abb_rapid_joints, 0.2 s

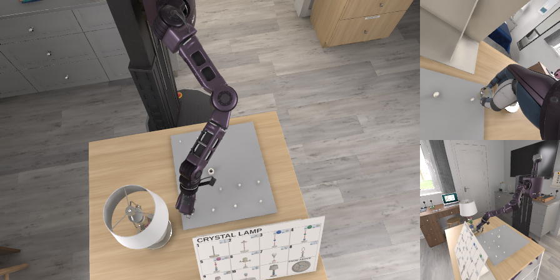R joints 61 35 121 72 -53 -37 -29, 189 -687 88, 0 1 -100, -14 -99 -1, 11, tips 13 22 104, 13 55 104, 5 37 56, -8 33 51, -17 33 46. Torso joints 723. Base. Camera 324 -924 1248, -8 42 -91, 99 12 -3
MoveAbsJ [61.3,34.5,120.6,72.2,-52.6,-37.1,-29.5], vmax, fine, tool0;
g_MoveTo 11.3;
Set_thumb [12.6,22.0,103.9];
Set_index [12.9,55.3,104.4];
Set_middle [5.4,36.6,56.3];
Set_ring [-8.2,33.3,51.0];
Set_little [-17.5,32.7,46.0];
Set_torso [723.2];
Set_base [0.0,0.0,0.0];

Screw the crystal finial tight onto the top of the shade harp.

MoveAbsJ [67.7,33.4,113.4,81.0,-52.8,-44.5,-34.1], vmax, fine, tool0;
g_MoveTo 0.0;
Set_thumb [13.7,38.0,99.3];
Set_index [15.2,39.9,99.4];
Set_middle [5.3,36.6,54.6];
Set_ring [-8.2,33.4,50.1];
Set_little [-17.4,33.2,44.3];
Set_base [-0.1,0.0,0.0];
